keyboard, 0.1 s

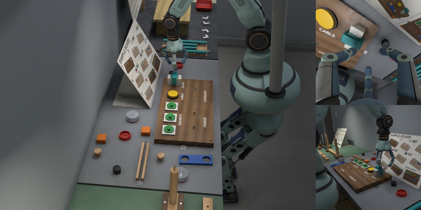R 97 1108 1647, 12 99 0, 11 -1 99, 62, tips 0 -40 147, 33 19 147, -33 19 147. Base. Camera 1982, 0 64 77, 100 0 0

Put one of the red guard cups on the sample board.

> d4 f9 w27 j1 z10
